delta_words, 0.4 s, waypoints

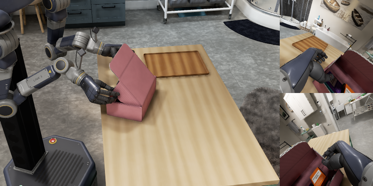R -89 806 1045, 89 43 14, 15 0 -99, 0, tips 17 37 124, 22 53 126, 4 51 125, -12 49 121, -28 48 109. L -40 800 1266, 63 44 -64, -72 1 -70, 58, tips 15 -10 124, 21 -86 125, 4 -81 125, -13 -79 122, -28 -81 111. Base. Camera 1783, 1 61 79, 100 -1 0

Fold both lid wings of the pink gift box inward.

R down 1 tipaway 0t500516494i497486493m500498499r499500499l500500500 L right 11 up 26 away 49 tipaway 5 cw 4 tipleft 2 open 4t500502500i500500501m500495500r500493499l500493499 B500500500
